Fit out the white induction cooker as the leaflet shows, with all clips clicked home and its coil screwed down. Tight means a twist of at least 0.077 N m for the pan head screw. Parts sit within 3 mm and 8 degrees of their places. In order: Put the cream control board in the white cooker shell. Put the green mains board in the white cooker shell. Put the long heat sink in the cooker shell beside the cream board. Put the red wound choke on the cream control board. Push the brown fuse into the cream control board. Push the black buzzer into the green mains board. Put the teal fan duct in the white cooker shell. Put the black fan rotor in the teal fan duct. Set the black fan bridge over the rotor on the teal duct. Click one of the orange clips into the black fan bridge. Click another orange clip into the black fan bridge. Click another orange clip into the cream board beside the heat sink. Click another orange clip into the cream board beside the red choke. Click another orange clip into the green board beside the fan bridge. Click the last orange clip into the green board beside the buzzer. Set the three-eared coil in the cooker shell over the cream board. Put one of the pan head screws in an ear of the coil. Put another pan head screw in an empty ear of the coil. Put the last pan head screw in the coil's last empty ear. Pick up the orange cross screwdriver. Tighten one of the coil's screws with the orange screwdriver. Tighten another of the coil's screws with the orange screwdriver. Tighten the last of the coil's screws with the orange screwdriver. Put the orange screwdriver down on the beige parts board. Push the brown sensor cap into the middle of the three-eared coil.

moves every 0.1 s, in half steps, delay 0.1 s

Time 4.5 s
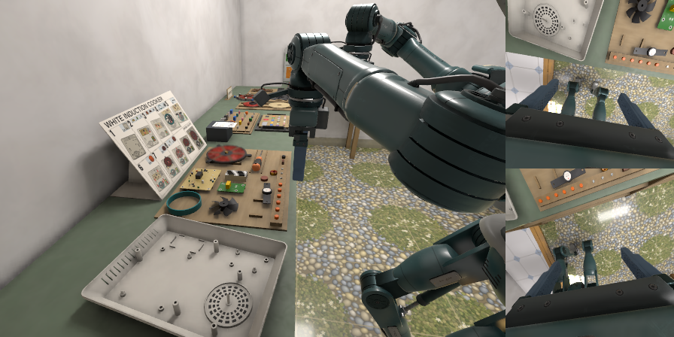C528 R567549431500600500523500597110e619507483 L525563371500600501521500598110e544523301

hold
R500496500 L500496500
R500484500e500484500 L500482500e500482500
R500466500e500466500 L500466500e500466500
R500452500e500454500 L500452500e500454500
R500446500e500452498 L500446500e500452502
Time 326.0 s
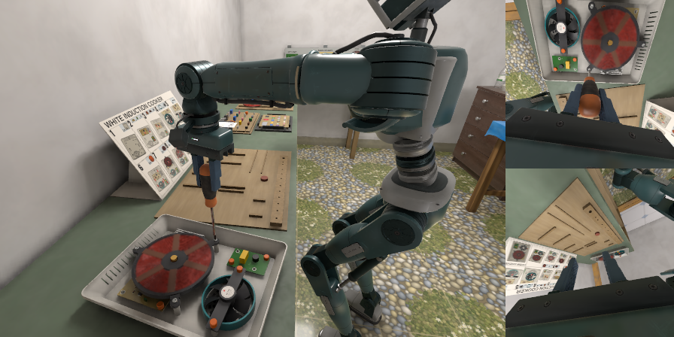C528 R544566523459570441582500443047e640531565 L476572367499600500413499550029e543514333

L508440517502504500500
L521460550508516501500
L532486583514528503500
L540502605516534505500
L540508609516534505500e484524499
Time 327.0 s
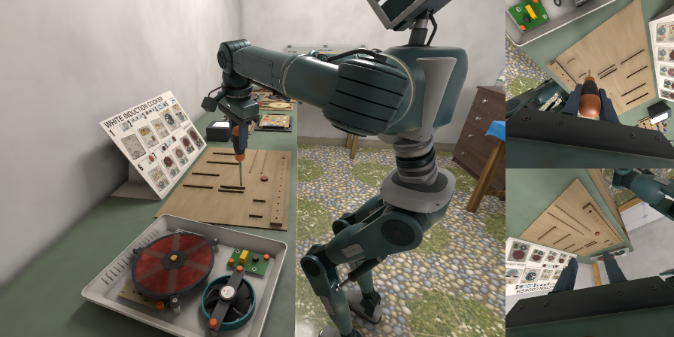C528 R544566523459570441582500443047e640531565 L492565409499597523444480581029e536519335

L542508609516534505500
L542508607516534505500
L544506608518534504500
L544506606518534504500
L544506608518534504500
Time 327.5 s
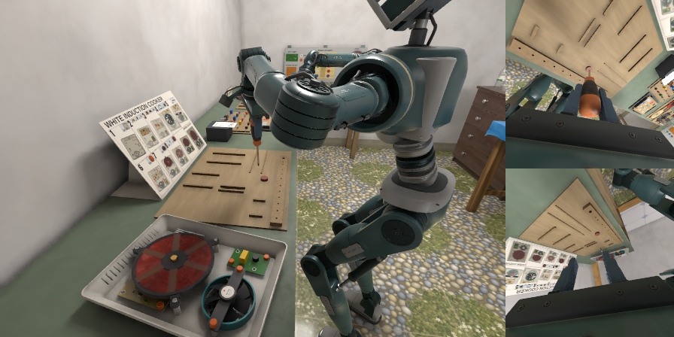C528 R544566523459570442582500443047e640531565 L504567437505593537472466590029e519528344

L544506606516534503500
L544506606516534503500e432550589
L544506606518534504500e442546594
L546506606518534504500e451544597
L546506606518534504500e459546604
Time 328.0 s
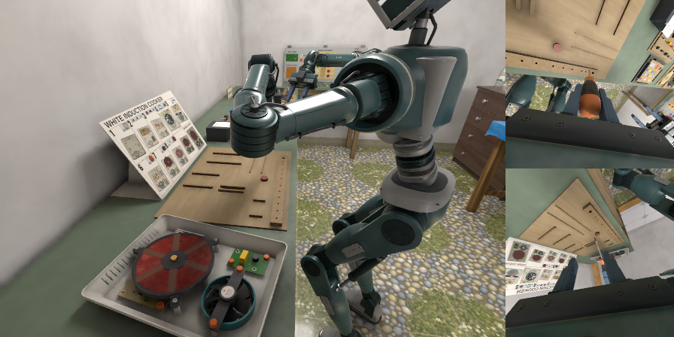C528 R544566523459570442582500443047e640531565 L516569466515587548502451587029e501541366

L546506606516532505500e467542605
L546506604516532503500e477538604
L546506604518534502500e485530602
L544504602518534504500e493528599
L541504595516530505500
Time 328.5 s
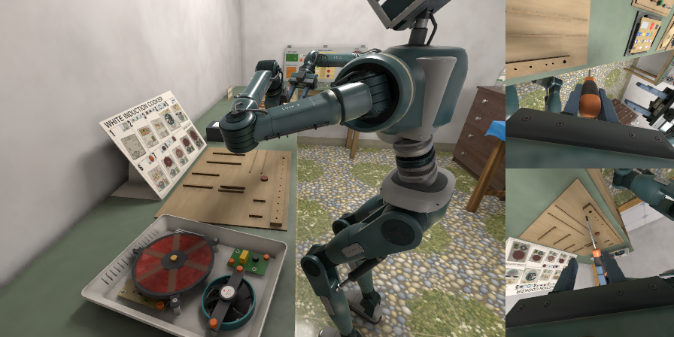C528 R544566523459570442582500443047e640531565 L528571494528579554529440574029e493551394

L533504575512524503500
L523504552510518501500
L511502527
hold
hold
